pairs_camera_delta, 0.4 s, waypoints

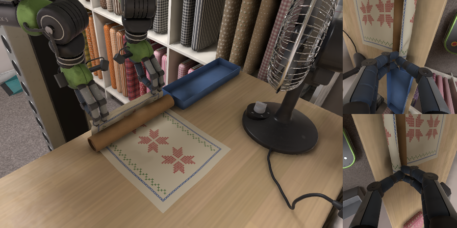R -185 11 608, 33 90 29, 63 2 -77, 0, tips 0 0 143, 12 10 145, -12 10 146. L -52 -75 715, 33 90 29, -63 -2 78, 0, tips 0 0 143, 12 -10 145, -12 -10 145. Base. Camera 482, 4 -76 -65

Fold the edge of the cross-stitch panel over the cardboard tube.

R: position x=+35 y=+23 z=-26 rotation rx=+3.0 ry=-1.8 rz=+2.6 grip=+1 thumb thumb_x=+0 thumb_y=+8 thumb_z=-4 index index_x=+0 index_y=-6 index_z=-2 middle middle_x=+0 middle_y=-7 middle_z=-3 | L: position x=+35 y=+23 z=-25 rotation rx=+1.6 ry=-1.0 rz=+1.1 grip=+1 thumb thumb_x=+0 thumb_y=-8 thumb_z=-5 index index_x=+0 index_y=+7 index_z=-3 middle middle_x=+0 middle_y=+7 middle_z=-3 | base forward=+0 left=+0 turn_left=+0.0
